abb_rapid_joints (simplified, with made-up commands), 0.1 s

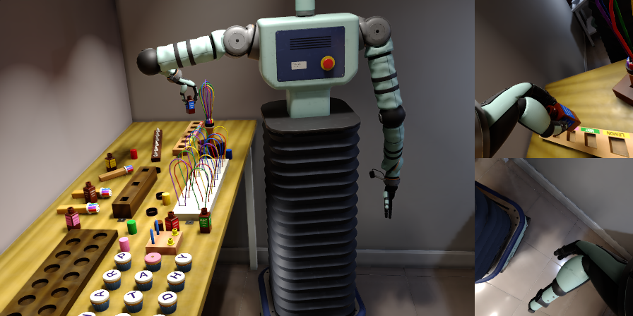R joints -12 13 0 46 34 -51 17, 56 -335 555, -67 24 -70, 64 -27 -72, 81, tips 13 -10 103, 18 89 104, 3 90 105. L joints -15 82 2 104 132 -68 -45, 325 433 1006, 0 0 -100, -50 87 0, 24, tips 13 -19 104, 17 -56 105, 3 -56 105. Torso joints 368. Base. Camera -1796 319 1588, 93 -3 -37, -6 -100 -6
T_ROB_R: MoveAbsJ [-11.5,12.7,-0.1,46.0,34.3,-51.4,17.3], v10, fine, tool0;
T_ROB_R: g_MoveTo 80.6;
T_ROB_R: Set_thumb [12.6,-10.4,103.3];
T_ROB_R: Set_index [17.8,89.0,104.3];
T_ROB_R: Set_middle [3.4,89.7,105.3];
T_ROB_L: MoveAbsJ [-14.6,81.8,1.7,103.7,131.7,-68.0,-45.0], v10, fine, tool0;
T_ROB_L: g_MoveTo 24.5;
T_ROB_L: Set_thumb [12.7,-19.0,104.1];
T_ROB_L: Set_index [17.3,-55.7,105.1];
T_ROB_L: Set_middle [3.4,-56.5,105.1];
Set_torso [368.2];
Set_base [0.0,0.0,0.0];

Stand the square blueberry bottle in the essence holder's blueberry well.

T_ROB_R: Set_thumb [12.6,-10.3,103.3];
T_ROB_R: Set_middle [3.4,89.6,105.3];
T_ROB_L: MoveAbsJ [-13.3,82.0,0.5,103.2,131.2,-67.6,-43.6], v60, fine, tool0;
T_ROB_L: g_MoveTo 10.1;
T_ROB_L: Set_thumb [14.0,-35.3,100.0];
T_ROB_L: Set_index [16.9,-44.6,101.9];
T_ROB_L: Set_middle [3.6,-51.4,103.6];
Set_base [-0.1,0.0,0.0];
